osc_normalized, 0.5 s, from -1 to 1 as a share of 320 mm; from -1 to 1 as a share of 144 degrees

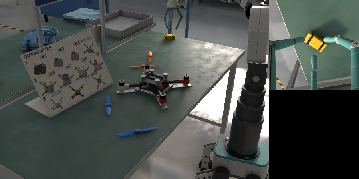R 602 -562 83, 0 1 -100, 82 57 0, 57, tips 0 -35 199, 30 18 199, -30 17 199. Base. Camera 52 1594 817, 32 -81 -49, -93 -36 0

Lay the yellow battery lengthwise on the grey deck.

[0.002, -0.012, -0.012, -0.003, 0.002, 0.003, 0.35, 0.000, 0.000, 0.000, 0.000, 0.000, 0.000, 0.000, 0.000, 0.000, 0.000, 0.000, 0.000]
